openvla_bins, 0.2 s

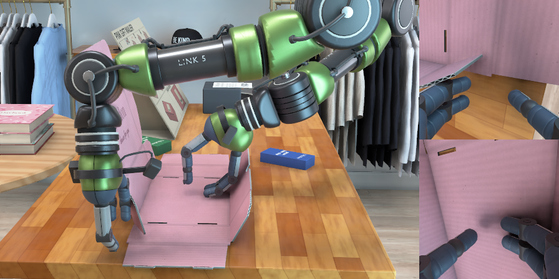R -18 80 1182, -47 84 26, 88 47 9, 26, tips 0 -22 145, 12 21 147, -12 21 147. L -144 133 963, 7 76 64, -3 65 -76, 42, tips 0 30 146, 12 -28 146, -12 -29 146. Base. Camera 422, 0 -96 -27

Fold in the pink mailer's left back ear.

128 128 128 128 128 128 95 128 128 128 128 128 128 128 128 128 148 120 136 128 136 118 85 128 128 128 128 128 128 128 128 128 128 128 128
